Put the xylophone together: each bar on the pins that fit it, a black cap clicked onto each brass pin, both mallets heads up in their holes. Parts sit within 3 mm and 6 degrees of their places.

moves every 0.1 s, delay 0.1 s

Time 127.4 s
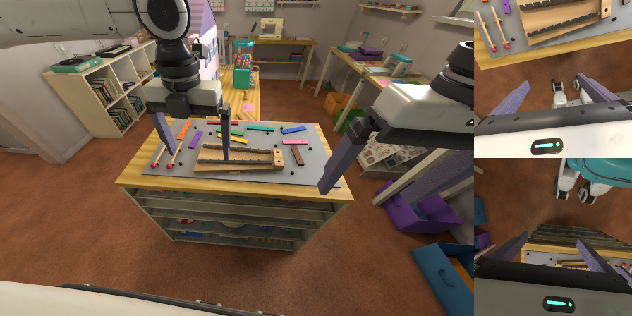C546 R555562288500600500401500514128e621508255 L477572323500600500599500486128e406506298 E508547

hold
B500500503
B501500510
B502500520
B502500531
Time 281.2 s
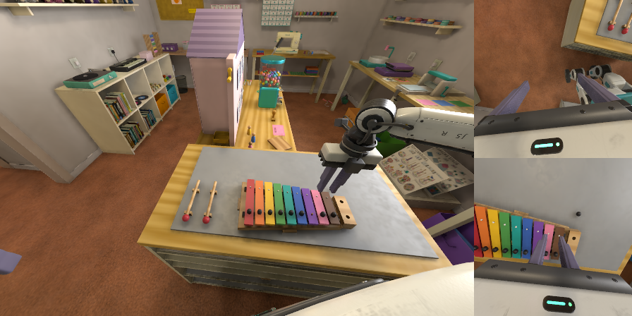C544 R576611330499600499599501489030e628534276 L396573264500600500597500524128e366533201 E486544

R536520526
R529527521
R518526513
R508520506
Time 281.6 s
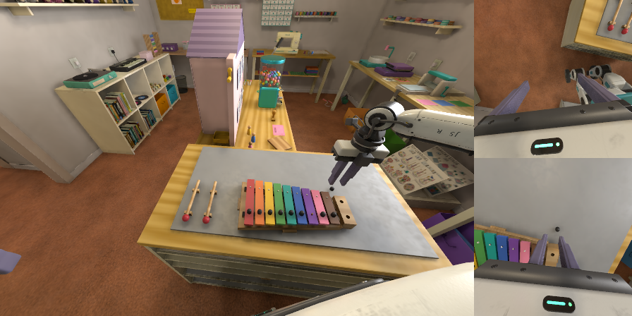C544 R592619341500600499599500489030e628536277 L396573264500600500597500524128e366533201 E486544

R502510502
R500503501
hold
hold
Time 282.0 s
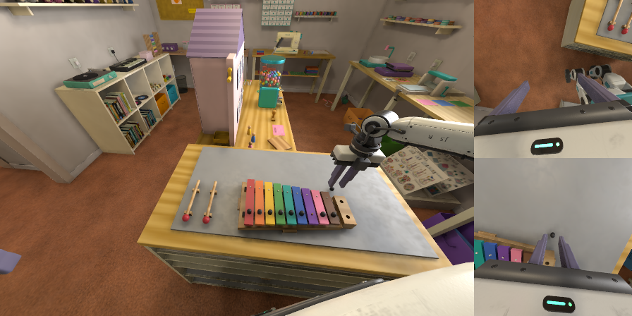C544 R595624343500600500599500489030e628536278 L396573264500600500597500524128e366533201 E486544

R499504500
R500509501
R500513502
R499514502
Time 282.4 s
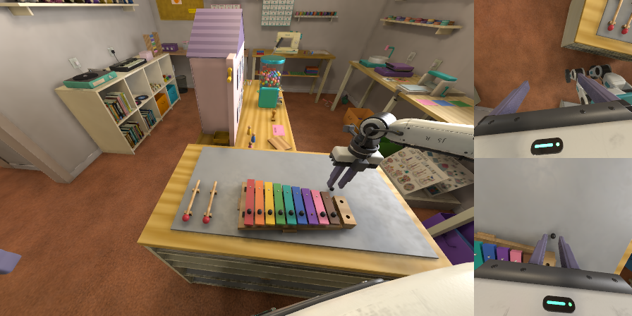C544 R595626343500600500599500489030e627537279 L396573264500600500597500524128e366533201 E486544

R500512501
R500509500
R500505500
hold
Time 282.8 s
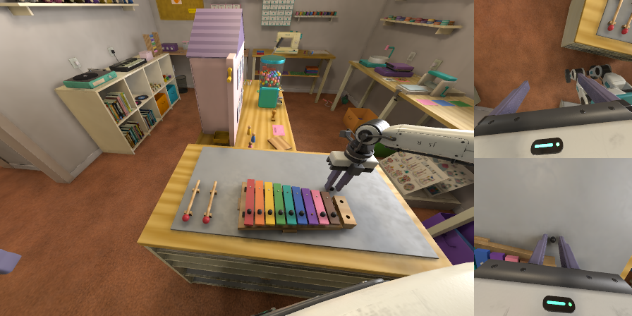C544 R594632343500600500599500489030e626538281 L396573264500600500597500524128e366533201 E486544

hold
R500500500500500500470
hold
hold
hold
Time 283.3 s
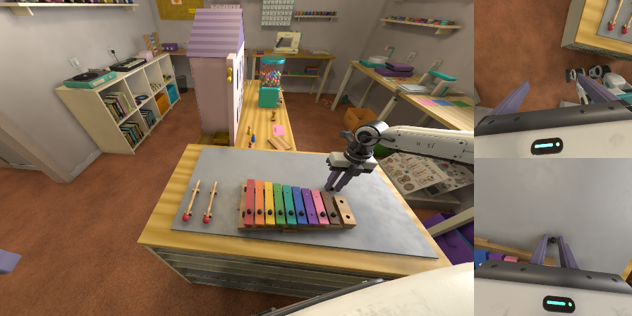C544 R595632343500600500599500489018e626538281 L396573264500600500597500524128e366533201 E486544

hold
hold
R500493500
R498484499
R493476493
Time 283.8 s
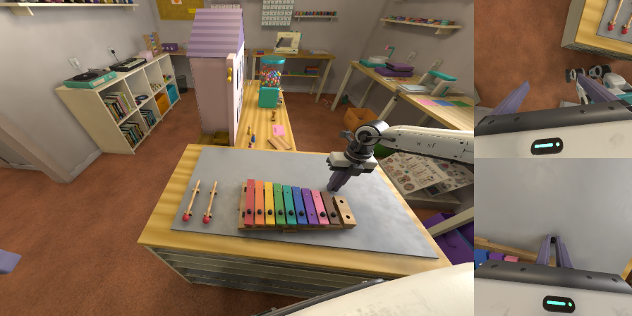C544 R594631343500600500599500489014e626537280 L396573264500600500597500524128e365533201 E486544

R487471487
R479470480
R473472474
R469480471
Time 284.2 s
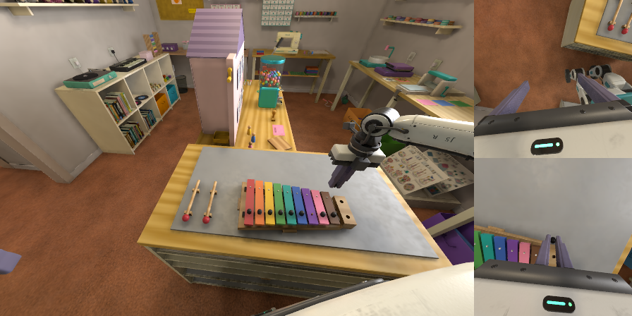C544 R589619338501600501599500489014e629536276 L396573264500600500597500524128e365533201 E486544

R466489468e500495498
R464496467
R464500467
R467503468
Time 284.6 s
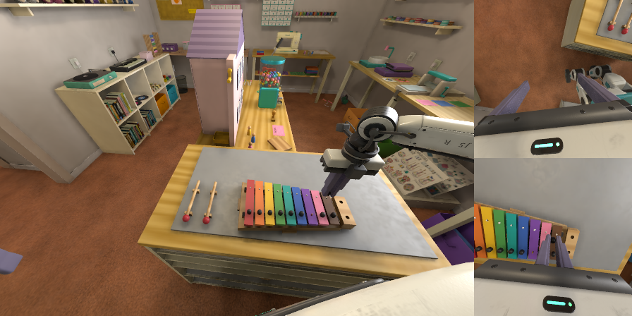C544 R574614324501600501599499489014e629535275 L396574264500600500597500524128e366534201 E486544

R471505472
R480507481
R489508490
R495506496
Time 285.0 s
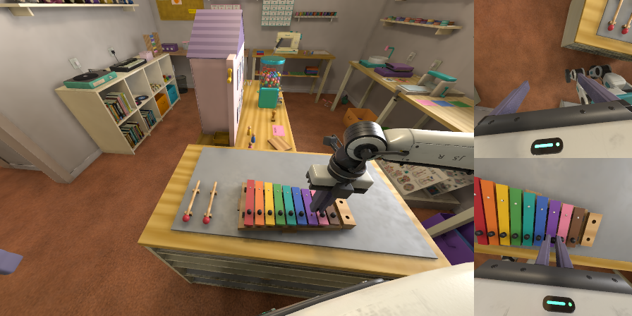C544 R561616312501600501599499489014e627535279 L396574264500600500597500524128e366534201 E486544

R499503499
hold
hold
hold
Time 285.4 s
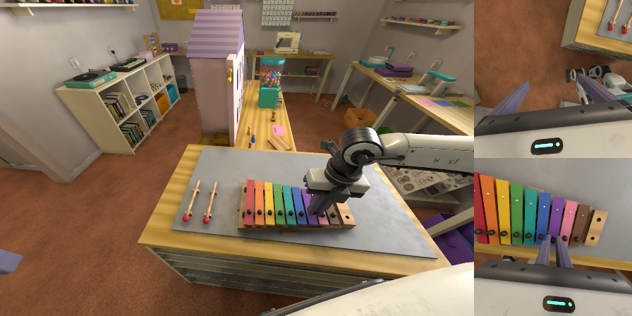C544 R560617311500600500599500489014e627536280 L396574264500600500597500524128e366534201 E486544

R500504501
R500508501
R500509501
R500508500500500500510
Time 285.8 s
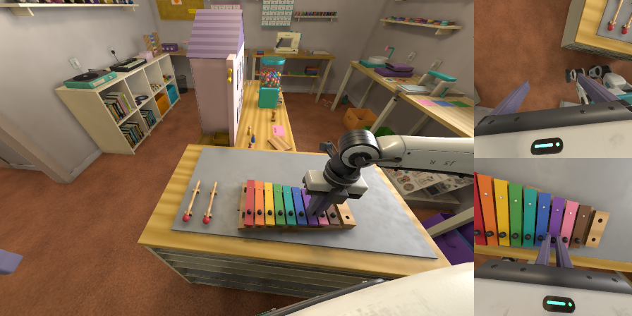C544 R560620311500600500599500489014e626536280 L396574264500600500597500524128e366534201 E486544

R500504500500501500507
hold
hold
hold
hold
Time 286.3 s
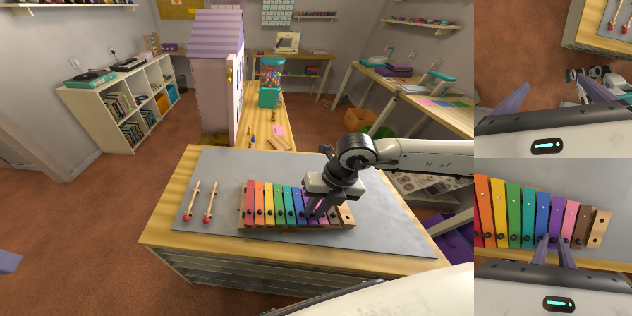C544 R560621312500600500599500488024e626536281 L396574264500600500597500524128e366534201 E486544

hold
hold
hold
R500496500
R500491500
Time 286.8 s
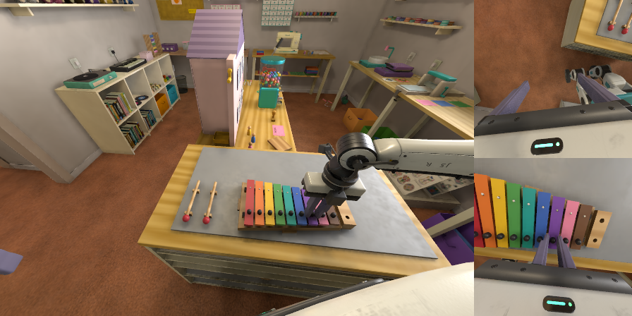C544 R560621312500600500599500488021e626536281 L396574264500600500597500524128e366534201 E486544

R500489500e501494497
R500491499
R499494499
hold
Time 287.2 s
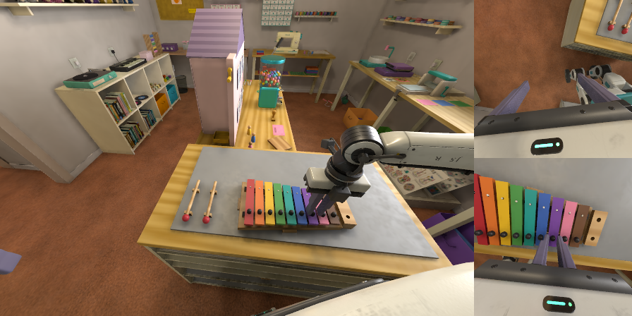C544 R560616311500600500599500488021e627534280 L396573264500600500597500523128e366533201 E486544

hold
R500501500500499500479
hold
hold
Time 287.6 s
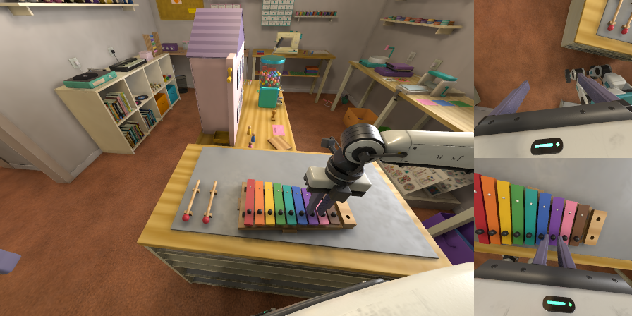C544 R560616311500600500599500489021e626534280 L396573264500600500597500523128e366533201 E486544

hold
hold
hold
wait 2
R500504500
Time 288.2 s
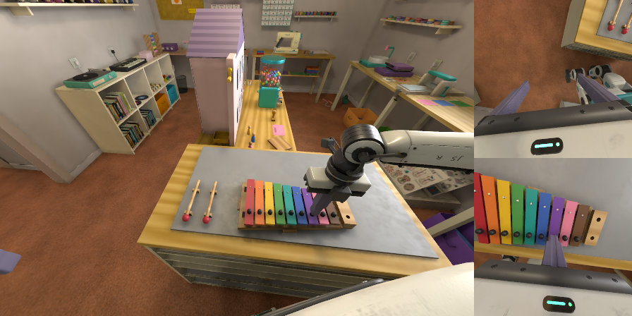C544 R560616311500600500599500489000e626534280 L396573264500600500597500524128e366533201 E486544

R500508500
R500511500
R501514500
R501518500
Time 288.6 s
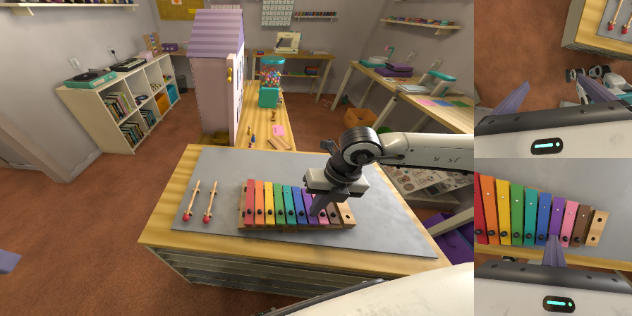C543 R560617312500600500599500489000e626534281 L396573264500600500597500524128e366533202 E486544

R501520500
R501515500499501501500
R500508500
R492501500
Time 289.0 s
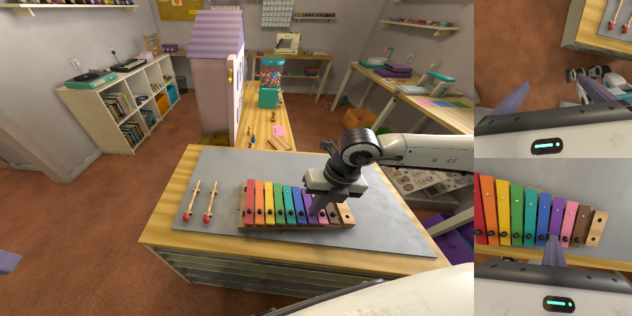C543 R560618312500600501599500489000e627535281 L396573264500600500597500524128e366534202 E486544

R482496501
R477498501
R483503500
R491509500
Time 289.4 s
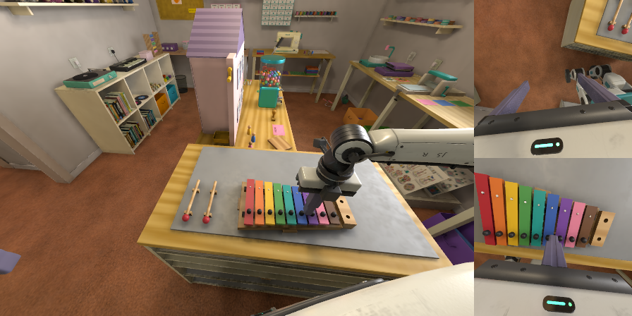C544 R554616312500600500599500489000e623533286 L396573264500600500597500524128e366533201 E486544

R496513500
R497517500
R497520500
R497515500
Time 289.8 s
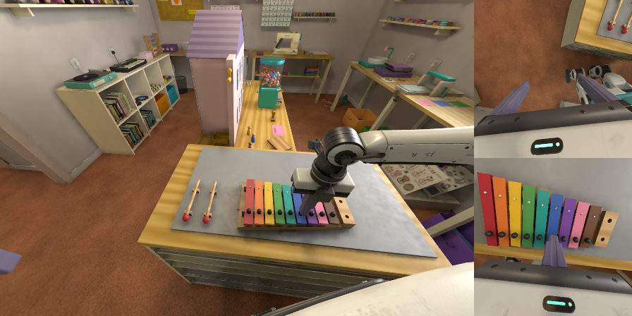C543 R552618313501600501599499489000e621533289 L396573264500600500597500524128e366533202 E486544

R500502502500500500510
R500502502500500500505
hold
hold
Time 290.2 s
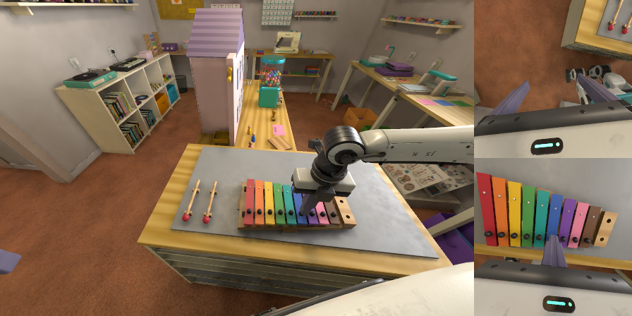C544 R553617312503600501599497489007e621533288 L396573264500600500597500524128e365533201 E486544

hold
hold
L501500501
R502502501
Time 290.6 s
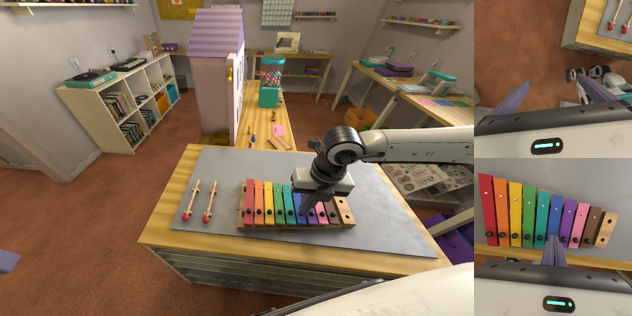C544 R552617312501600501599499489000e621533288 L396573264500600500597500524128e366533201 E486544

R500500500
R496496500 L499501500
R488496501500500501500
R480498501499500501500
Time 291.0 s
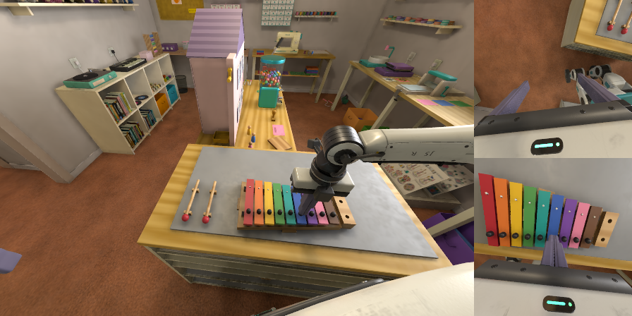C544 R551617312501600501599499488000e620533289 L396573264500600500597500523128e365533201 E486544

R479500500499500501500 L500500500
R484500500
R492500500
R497500500
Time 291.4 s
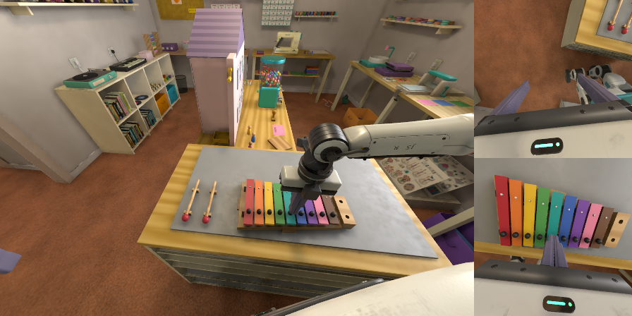C544 R543616312500600500599500488000e615532295 L396573264500600500597500524128e366533201 E486544

hold
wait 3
R501500500
hold
hold
